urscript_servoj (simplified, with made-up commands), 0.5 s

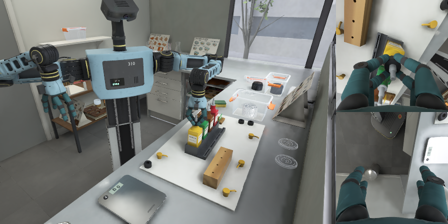R joints 101 93 -72 142 113 -108 18, 280 -300 303, 0 0 -100, 83 56 0, 112, tips 19 -66 131, 19 66 131, -19 66 131, -19 -66 131. L joints 76 76 -76 129 -93 92 -73, 373 272 183, 1 0 -100, -58 -82 0, 7, tips 21 11 128, 19 -12 129, -19 -9 128, -19 12 129. Torso joints 821. Base. Camera 1114 -192 667, -82 35 -45, 39 92 0
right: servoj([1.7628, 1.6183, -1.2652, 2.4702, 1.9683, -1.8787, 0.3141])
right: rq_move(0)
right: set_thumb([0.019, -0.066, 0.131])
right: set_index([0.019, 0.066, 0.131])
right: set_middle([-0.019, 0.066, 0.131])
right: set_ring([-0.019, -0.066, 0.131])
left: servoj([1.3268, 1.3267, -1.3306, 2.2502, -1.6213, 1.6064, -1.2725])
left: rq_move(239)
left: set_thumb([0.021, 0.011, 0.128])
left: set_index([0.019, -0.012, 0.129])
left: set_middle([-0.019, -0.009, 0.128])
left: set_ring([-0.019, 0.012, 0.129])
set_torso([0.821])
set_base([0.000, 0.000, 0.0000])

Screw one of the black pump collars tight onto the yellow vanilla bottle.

right: servoj([1.7634, 1.6192, -1.2646, 2.4710, 1.9692, -1.8792, 0.3142])
left: servoj([1.2972, 1.3214, -1.3021, 2.2480, -1.6248, 1.6098, -2.4543])
left: rq_move(255)
left: set_thumb([0.019, -0.011, 0.115])
left: set_index([0.019, 0.025, 0.102])
left: set_middle([-0.019, 0.024, 0.103])
left: set_ring([-0.019, -0.025, 0.102])
set_base([0.000, 0.000, -0.0003])
